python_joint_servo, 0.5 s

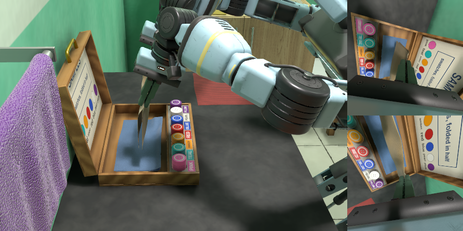R joints 139 12 -88 69 82 -88 -33, 668 -54 202, 40 -1 -92, 92 0 40, 2. L joints 139 23 -87 76 -98 87 -37, 673 128 200, 39 0 -92, 92 1 39, 2. Torso joints 292. Base. Camera 623 975 680, -2 -85 -53, -100 2 0
right.servo_j([2.429, 0.214, -1.528, 1.210, 1.427, -1.535, -0.570])
right.gripper.move(0.002)
left.servo_j([2.417, 0.402, -1.521, 1.320, -1.705, 1.519, -0.646])
left.gripper.move(0.002)
torso.move(0.292)
base.move(0.000, 0.000, 0.000)

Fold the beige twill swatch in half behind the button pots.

right.servo_j([2.377, 0.108, -1.572, 0.948, 1.363, -1.399, -0.707])
right.gripper.move(0.000)
left.servo_j([2.357, 0.314, -1.543, 1.094, -1.782, 1.388, -0.768])
left.gripper.move(0.006)
